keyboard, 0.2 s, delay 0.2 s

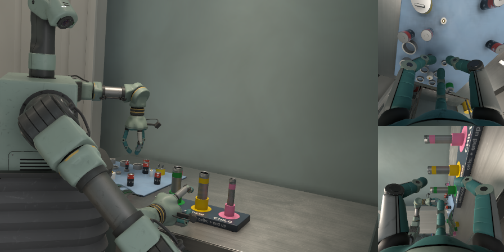R 17 424 1263, 45 0 89, -45 87 22, 61, tips 0 -39 146, 33 19 146, -33 19 146. L -194 407 1811, 1 100 -1, 48 -1 -88, 24, tips 0 20 146, 17 -10 147, -17 -10 147. Base. Camera 520, 1 16 99, 100 -8 0

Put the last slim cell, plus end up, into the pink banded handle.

L> a2 f11 w3 x1
